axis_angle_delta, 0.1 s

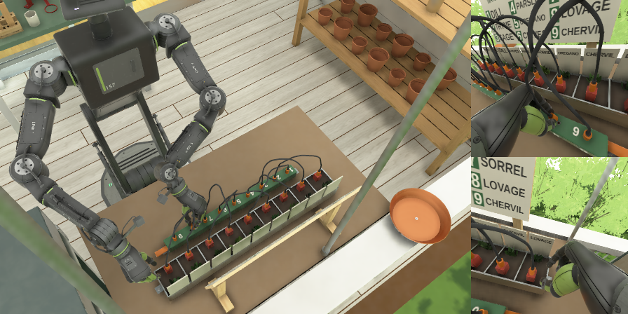R 693 -217 922, 7 40 -91, 99 -14 1, 13, tips 16 27 124, 15 66 125, 6 44 72, -10 40 65, -22 39 58. L 610 -31 873, 28 -28 -92, -70 -71 0, 2, tips 12 -33 125, 16 -56 126, 6 -45 63, -10 -43 56, -22 -42 50. Base. Camera 1132 -247 2206, -43 31 -85, 56 83 3

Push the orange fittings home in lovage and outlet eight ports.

right position: -0.6 -2.4 1.2; rotation: 0.08 0.79 0.60 0.1; gripper: 1.2; thumb: -0.1 0.0 0.0; index: 0.0 0.0 0.0; middle: 0.0 0.0 0.2; ring: 0.0 0.0 0.1; little: 0.0 0.0 0.1
left position: 0.0 -0.1 0.4; rotation: 0.78 0.63 0.00 2.1; gripper: 0.0; thumb: 0.5 -2.0 -0.6; index: 0.4 1.9 -0.7; middle: 0.0 0.1 0.0; ring: -0.1 0.0 0.0; little: 0.0 0.0 0.1
base: 0.0 0.0 0.0
